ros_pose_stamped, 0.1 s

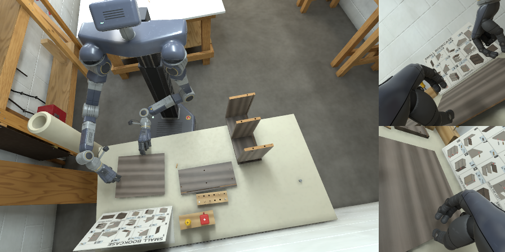R 609 -169 842, -1 1 -100, 62 78 0, 16, tips 15 31 124, 23 62 125, 6 63 126, -10 40 66, -22 39 59. L 453 -13 856, 73 9 -68, -68 -6 -73, 44, tips 15 -18 124, 23 -76 125, 6 -76 126, -10 -40 66, -21 -39 60. Base. Camera 779 383 2031, -39 -10 -91, -6 100 -8
right_pose: {position: {x: 0.6089, y: -0.1689, z: 0.8423}, orientation: {x: -0.328, y: -0.945, z: -0.003, w: 0.004}}
right_gripper: {position: 0.0164}
right_thumb: {thumb_x: 0.0146, thumb_y: 0.0311, thumb_z: 0.1243}
right_index: {index_x: 0.0235, index_y: 0.0624, index_z: 0.1252}
right_middle: {middle_x: 0.0064, middle_y: 0.0626, middle_z: 0.1255}
right_ring: {ring_x: -0.0098, ring_y: 0.0402, ring_z: 0.0665}
right_little: {little_x: -0.0215, little_y: 0.0390, little_z: 0.0594}
left_pose: {position: {x: 0.4525, y: -0.0133, z: 0.8558}, orientation: {x: -0.680, y: 0.615, z: -0.262, w: 0.301}}
left_gripper: {position: 0.0436}
left_thumb: {thumb_x: 0.0150, thumb_y: -0.0176, thumb_z: 0.1244}
left_index: {index_x: 0.0234, index_y: -0.0764, index_z: 0.1254}
left_middle: {middle_x: 0.0064, middle_y: -0.0761, middle_z: 0.1255}
left_ring: {ring_x: -0.0096, ring_y: -0.0399, ring_z: 0.0658}
left_little: {little_x: -0.0209, little_y: -0.0393, little_z: 0.0597}
base: {forward: 0.0000, left: 0.0000, turn_left: 0.000}

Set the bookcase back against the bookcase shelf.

right_pose: {position: {x: 0.6081, y: -0.1695, z: 0.8435}, orientation: {x: -0.329, y: -0.944, z: -0.004, w: 0.003}}
right_thumb: {thumb_x: 0.0145, thumb_y: 0.0310, thumb_z: 0.1243}
right_index: {index_x: 0.0242, index_y: 0.0624, index_z: 0.1252}
right_middle: {middle_x: 0.0064, middle_y: 0.0627, middle_z: 0.1248}
right_ring: {ring_x: -0.0099, ring_y: 0.0403, ring_z: 0.0666}
right_little: {little_x: -0.0213, little_y: 0.0390, little_z: 0.0592}
left_pose: {position: {x: 0.4518, y: -0.0211, z: 0.8485}, orientation: {x: -0.686, y: 0.605, z: -0.266, w: 0.305}}
left_gripper: {position: 0.0435}
left_thumb: {thumb_x: 0.0151, thumb_y: -0.0174, thumb_z: 0.1244}
left_ring: {ring_x: -0.0097, ring_y: -0.0399, ring_z: 0.0659}
left_little: {little_x: -0.0210, little_y: -0.0393, little_z: 0.0594}
